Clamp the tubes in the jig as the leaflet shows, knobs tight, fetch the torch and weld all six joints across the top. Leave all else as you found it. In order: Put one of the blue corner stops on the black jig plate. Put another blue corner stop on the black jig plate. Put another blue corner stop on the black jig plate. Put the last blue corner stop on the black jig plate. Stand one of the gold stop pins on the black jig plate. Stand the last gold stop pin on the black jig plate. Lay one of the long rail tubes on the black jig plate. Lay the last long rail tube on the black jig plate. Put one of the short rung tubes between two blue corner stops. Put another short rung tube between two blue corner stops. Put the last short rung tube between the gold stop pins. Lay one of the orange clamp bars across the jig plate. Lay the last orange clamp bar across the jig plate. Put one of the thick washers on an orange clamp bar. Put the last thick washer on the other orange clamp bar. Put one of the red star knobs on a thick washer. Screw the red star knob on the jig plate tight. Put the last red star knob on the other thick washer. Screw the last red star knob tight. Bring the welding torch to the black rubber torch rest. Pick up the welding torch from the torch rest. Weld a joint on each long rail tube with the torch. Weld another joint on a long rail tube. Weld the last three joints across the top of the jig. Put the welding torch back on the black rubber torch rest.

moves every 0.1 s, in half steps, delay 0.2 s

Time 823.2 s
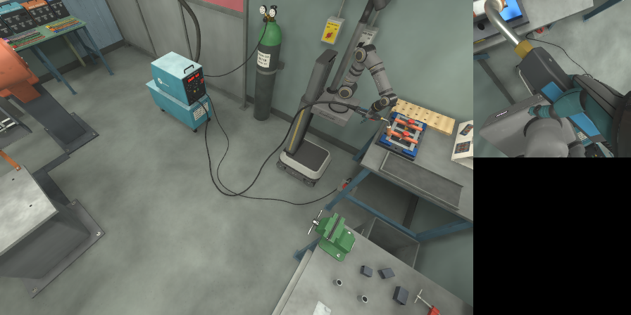C556 R714743509515553583465582454048t531515606i522616587m504535577e686663548

hold
hold
hold
R525496488505504512500
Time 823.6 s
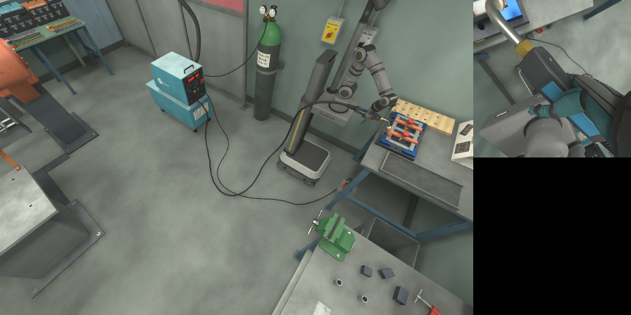C556 R714743509515553583465582454049t531515606i522619583m504535577e686663548

R549496477
R584496464505508512500
R606498453505510512500
R619498449505512512500
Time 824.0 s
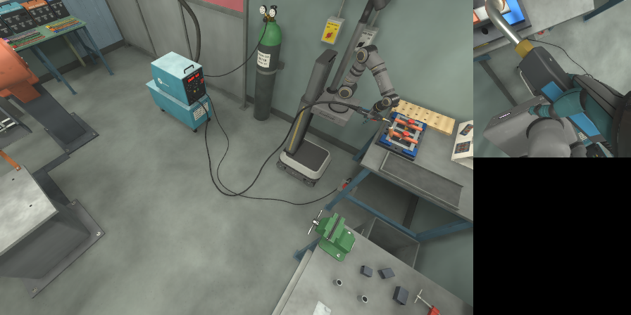C556 R717743507516553583465582455049t531515606i521619583m504535577e688663547

R620498447505512512500
R604498456
R580498466505508512500
R548498479
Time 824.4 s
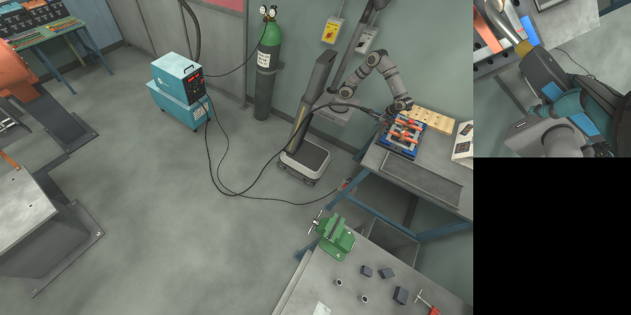C556 R735743499519553583463582456049t531515606i521619583m504535577e700665539

R525496488
hold
hold
R500496500505504512500
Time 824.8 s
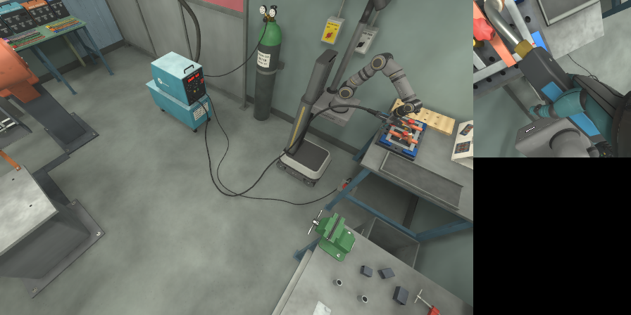C556 R743743496521553582462582457049t531515606i521619583m504535577e707668534

hold
hold
hold
hold
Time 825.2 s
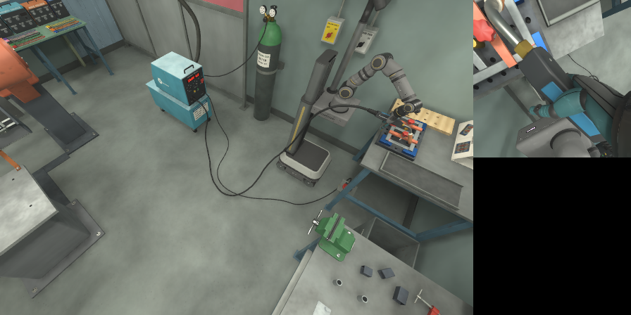C556 R743743496521553582462582457049t531515606i521619583m504535577e707668534

hold
hold
hold
Ri500495505
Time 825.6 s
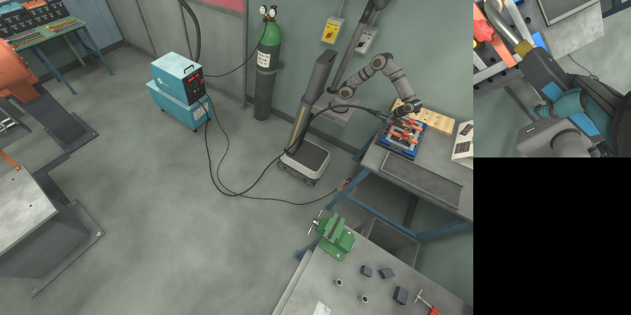C556 R743743496521553582462582457049t531515606i521619583m504535577e707668534

Ri499490510
hold
Ri499496504
Ri499500500
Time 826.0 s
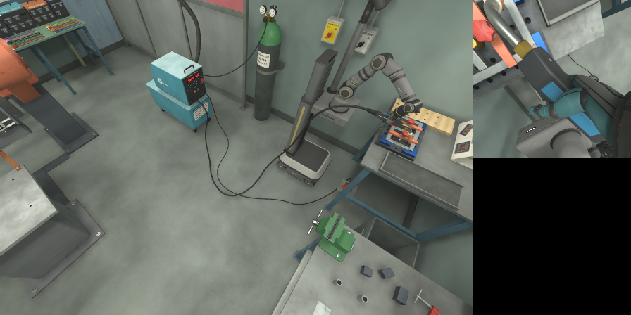C556 R743743496521553582462582457046t531515606i521613590m504535577e707668534

Ri500500499m500493490
hold
hold
hold
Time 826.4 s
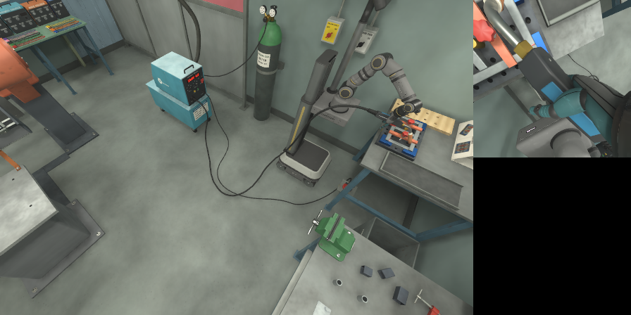C556 R743743496521553582462582457047t531515606i520614589m504535577e707668534

hold
Ri499490508
Ri499489508
hold
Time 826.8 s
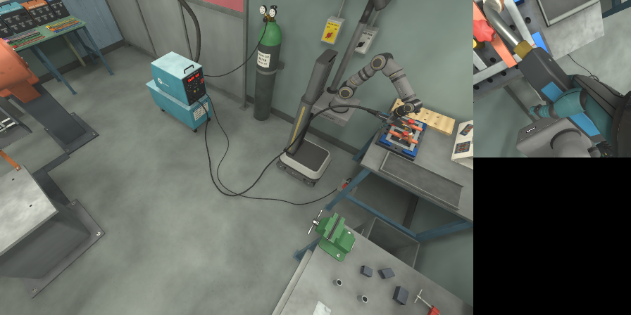C556 R743743496521553582462582457046t531515606i520612590m504535577e707668534

Ri500496503
Ri500500501
hold
Ri500496503
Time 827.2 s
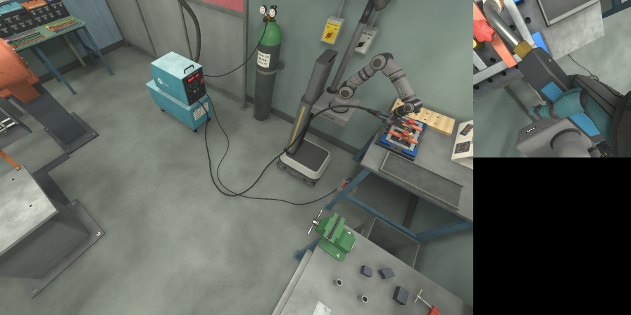C556 R743743496521553582462582457044t530515606i520608594m504535577e707668534

hold
hold
Ri499489507
Ri498489507
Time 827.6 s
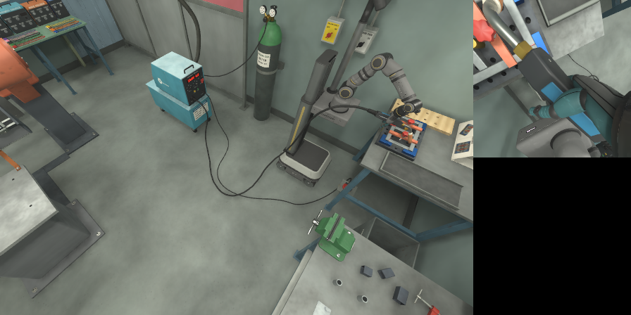C556 R743743496521553582462582457045t530514606i520608594m504535577e707668534

Ri498490506
Ri499495503
Ri500497502
hold
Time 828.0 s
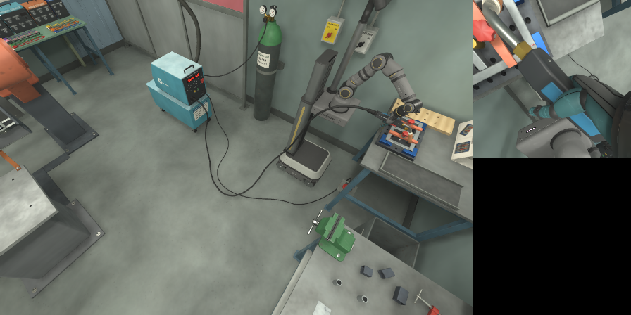C556 R743743496521553582462582457042t530514606i519603597m504535577e707668534

hold
hold
hold
R503498499
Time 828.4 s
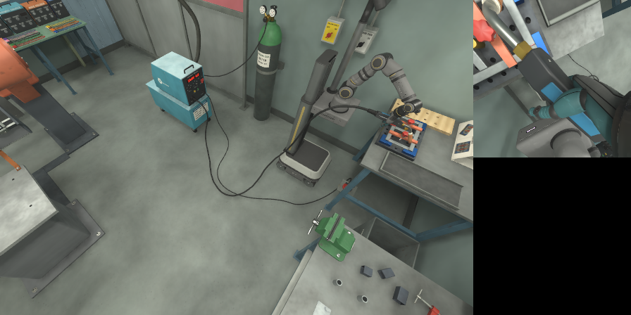C556 R743743496521553582462582457044t530514606i519605596m504535577e707668534

R509502500
R512504502
R512506502
hold
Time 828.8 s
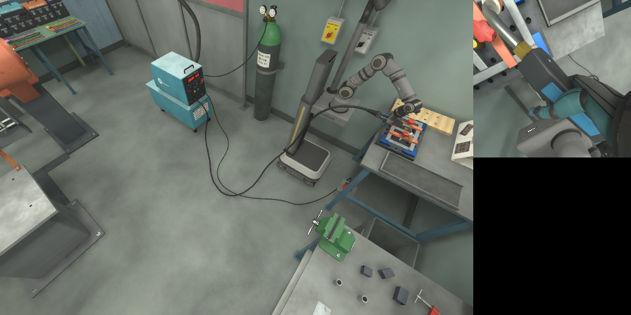C556 R744744496521553582462582457044t530514606i519605596m504535577e708668534

R504500500
hold
hold
hold
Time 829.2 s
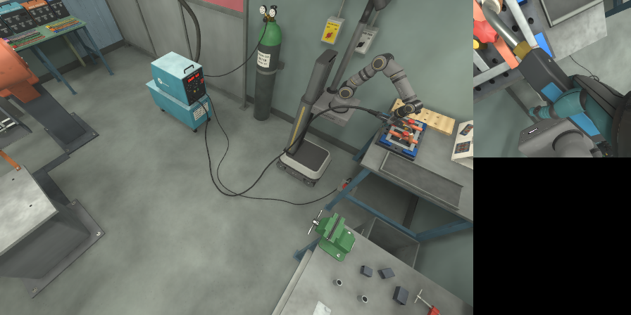C556 R746745496521553582462582457044t530514606i519605596m504535577e708668534

hold
hold
hold
hold
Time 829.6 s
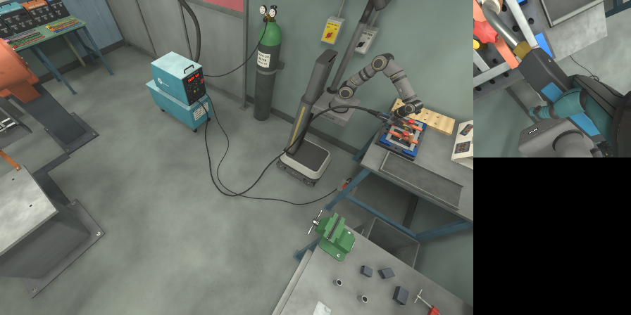C556 R746745496521553582462582457044t530514606i519605596m504535577e708668534

R495498497
R491500495
R497512489
R503522486
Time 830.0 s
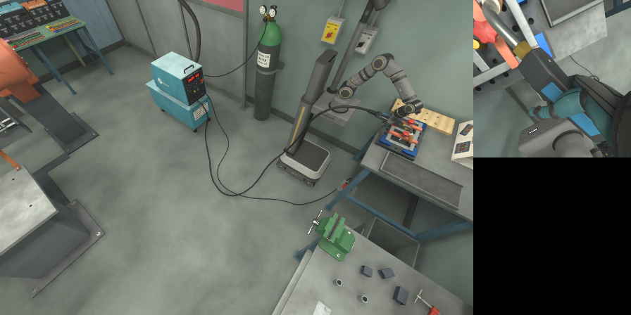C556 R745745496521553582462582457044t530514606i519605596m504535577e708668534

R508522486
R504516489
R500506491
hold
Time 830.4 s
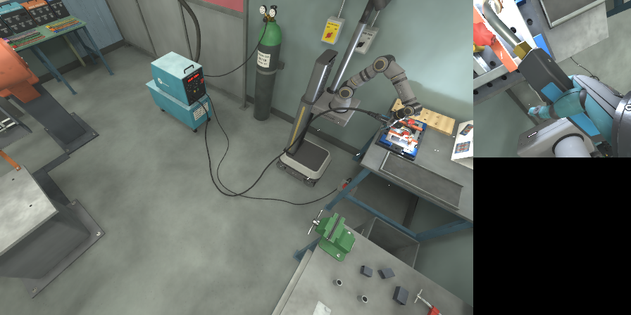C556 R746748494521553582462582457044t530514606i519605596m504535577e711670531

R497496496
R497496496
R496496495
hold
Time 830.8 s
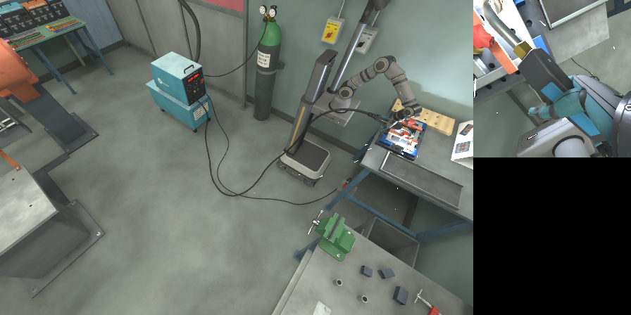C556 R746749493521553582462582457044t530514606i519605596m504535577e711670531

R496496495
hold
R497496496
R497496496
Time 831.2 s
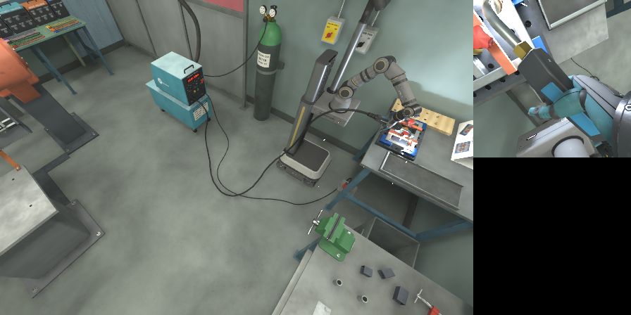C556 R745749492521553582462582457044t530514606i519605596m504535577e711670531

R496496495
hold
R495496497
hold
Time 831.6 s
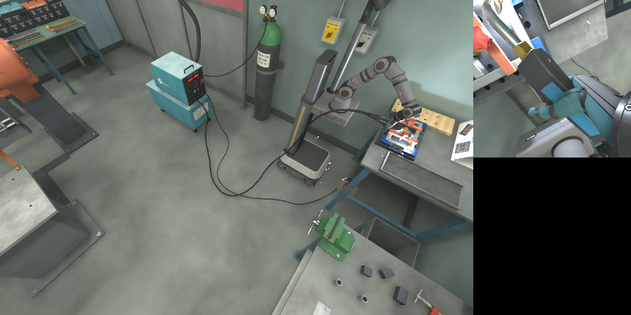C556 R745749492521553582462582457044t530514606i519605596m504535577e711670530

R496496495
hold
R496496495
hold
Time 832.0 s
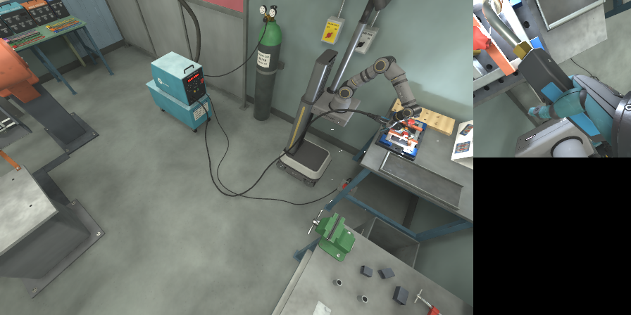C556 R744749491521553582462582457044t530514606i519605596m504535577e711670530

R496496495
hold
R496496495
hold
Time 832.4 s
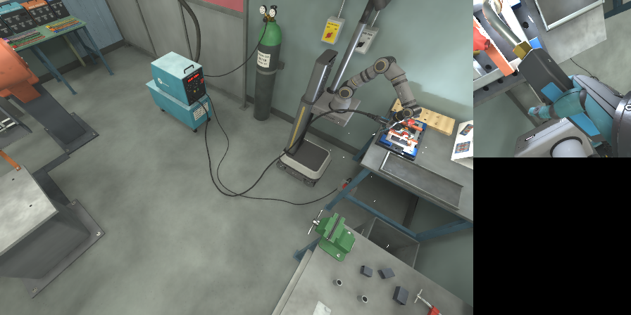C556 R744749491521553582462582457044t530514606i519605596m504535577e711670530

R495496497e506502501
Re506502501
R496496495e508502502
Re509504500
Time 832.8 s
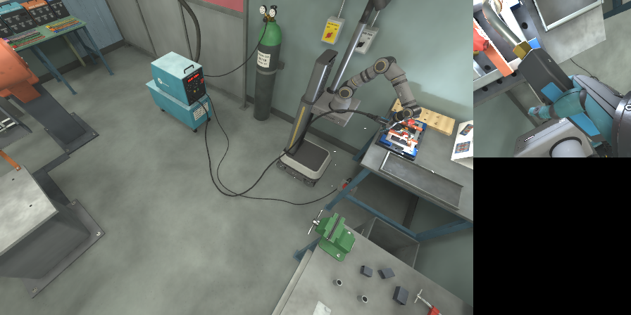C556 R743749490522553582462582457044t530514606i519605596m504535577e711670530

R498496495
R497496496
R496496495
hold
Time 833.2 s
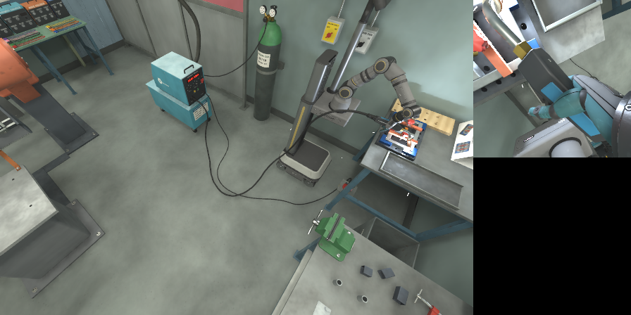C556 R743749490522553582462582457044t530514606i519605596m504535577e711670530

R496496495
hold
hold
R497494501
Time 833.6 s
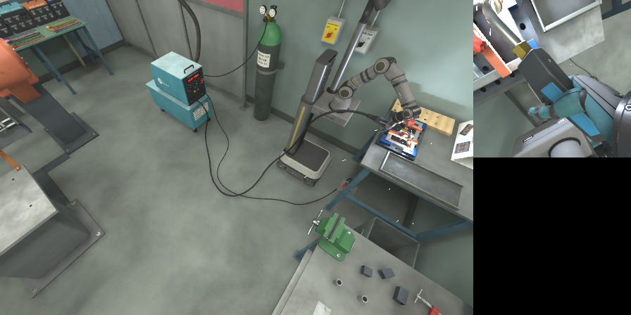C556 R743749489521553582462582457044t530514606i519605596m504535577e711671529

R490476510
R483458518
R483458518
R487470511
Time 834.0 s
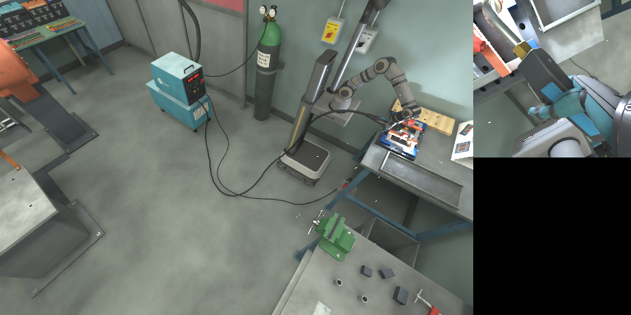C556 R742747490522553582462582457044t530514606i519605596m504535577e710670530

hold
hold
hold
hold
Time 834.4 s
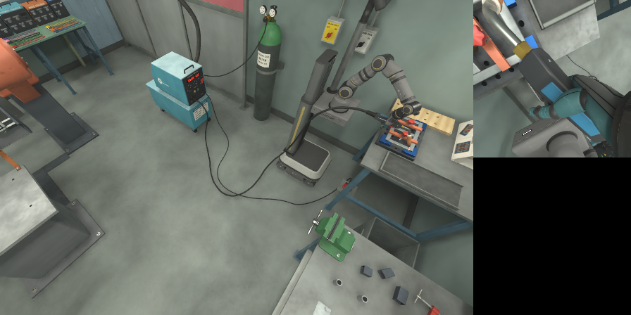C556 R740743492521553582462582457044t530514606i519605596m504535577e708668532

hold
hold
hold
hold
